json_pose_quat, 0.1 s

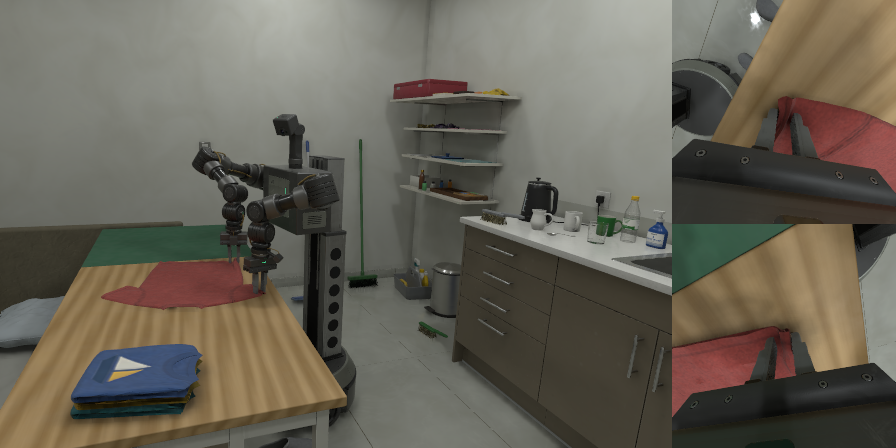R 366 61 20, 0 0 -100, -93 38 0, 22. L 400 415 14, 4 1 -100, 99 17 4, 20. Base. Camera 998 1833 592, -53 -82 -21, -84 53 4
{"right": {"position": [0.366, 0.061, 0.020], "rotation": [0.002, -0.558, 0.830, -0.001], "gripper": 0.022}, "left": {"position": [0.400, 0.415, 0.014], "rotation": [0.013, 0.645, 0.764, 0.016], "gripper": 0.020}, "base": [0.000, 0.000, 0.000]}

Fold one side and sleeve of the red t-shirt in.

{"right": {"position": [0.368, 0.060, 0.022], "gripper": 0.017}, "left": {"position": [0.405, 0.416, 0.012], "rotation": [0.011, 0.645, 0.764, 0.013], "gripper": 0.018}, "base": [0.000, 0.000, -0.001]}
